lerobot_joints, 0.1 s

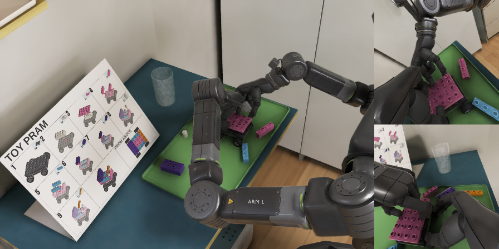R joints 20 29 -15 115 52 -67 52, 471 -103 41, -4 77 -64, 99 -4 -10, 47, tips 16 15 125, 24 76 126, 6 77 125, -10 40 66, -21 39 60. L joints 67 16 -60 88 78 -75 -27, 467 -52 62, 1 0 -100, -4 100 0, 30, tips 17 -17 107, 16 -79 109, 6 -45 63, -10 -43 56, -22 -42 51. Torso joints 265. Base. Camera -26 767 1034, 44 -54 -71, -82 -57 -8
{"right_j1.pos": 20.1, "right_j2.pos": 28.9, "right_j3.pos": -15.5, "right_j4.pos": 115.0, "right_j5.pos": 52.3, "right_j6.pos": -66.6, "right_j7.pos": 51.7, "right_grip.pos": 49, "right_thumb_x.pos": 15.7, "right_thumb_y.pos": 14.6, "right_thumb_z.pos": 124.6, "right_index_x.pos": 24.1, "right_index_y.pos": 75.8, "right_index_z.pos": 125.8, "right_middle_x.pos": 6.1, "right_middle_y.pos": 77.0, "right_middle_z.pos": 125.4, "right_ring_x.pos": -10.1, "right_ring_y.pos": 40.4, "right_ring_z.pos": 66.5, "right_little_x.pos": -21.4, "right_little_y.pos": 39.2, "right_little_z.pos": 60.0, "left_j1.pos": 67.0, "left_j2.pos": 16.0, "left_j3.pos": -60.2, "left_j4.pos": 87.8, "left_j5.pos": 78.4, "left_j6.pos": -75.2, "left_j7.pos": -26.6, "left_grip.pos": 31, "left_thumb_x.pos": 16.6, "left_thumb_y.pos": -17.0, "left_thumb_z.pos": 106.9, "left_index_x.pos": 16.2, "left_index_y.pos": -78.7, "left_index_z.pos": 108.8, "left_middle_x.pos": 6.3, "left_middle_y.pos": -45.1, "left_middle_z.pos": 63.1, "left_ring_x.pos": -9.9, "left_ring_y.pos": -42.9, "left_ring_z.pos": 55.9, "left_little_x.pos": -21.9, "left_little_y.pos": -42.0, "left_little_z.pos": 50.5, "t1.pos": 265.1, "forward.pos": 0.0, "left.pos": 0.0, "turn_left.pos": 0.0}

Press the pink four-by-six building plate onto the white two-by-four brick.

{"right_j1.pos": 19.7, "right_j2.pos": 28.8, "right_j3.pos": -15.7, "right_j4.pos": 114.8, "right_j5.pos": 51.8, "right_j6.pos": -66.1, "right_j7.pos": 51.2, "right_grip.pos": 31, "right_thumb_x.pos": 6.7, "right_thumb_y.pos": 20.5, "right_thumb_z.pos": 123.1, "right_index_x.pos": 23.7, "right_index_y.pos": 74.5, "right_index_z.pos": 125.3, "right_middle_x.pos": 6.1, "right_middle_y.pos": 76.4, "right_middle_z.pos": 125.7, "right_ring_x.pos": -10.1, "right_ring_y.pos": 40.4, "right_ring_z.pos": 66.7, "right_little_x.pos": -21.1, "right_little_y.pos": 39.2, "right_little_z.pos": 60.1, "left_j1.pos": 66.7, "left_j2.pos": 15.5, "left_j3.pos": -61.1, "left_j4.pos": 86.8, "left_j5.pos": 77.8, "left_j6.pos": -75.3, "left_j7.pos": -26.9, "left_grip.pos": 16, "left_thumb_x.pos": 15.7, "left_thumb_y.pos": -23.1, "left_thumb_z.pos": 105.4, "left_index_x.pos": 17.0, "left_index_y.pos": -72.8, "left_index_z.pos": 108.2, "left_middle_x.pos": 6.3, "left_middle_y.pos": -45.2, "left_middle_z.pos": 63.1, "left_ring_x.pos": -10.0, "left_ring_y.pos": -43.2, "left_ring_z.pos": 55.8, "left_little_x.pos": -21.5, "left_little_y.pos": -42.1, "left_little_z.pos": 50.4, "t1.pos": 264.5, "forward.pos": 0.0, "left.pos": -0.1, "turn_left.pos": 0.0}
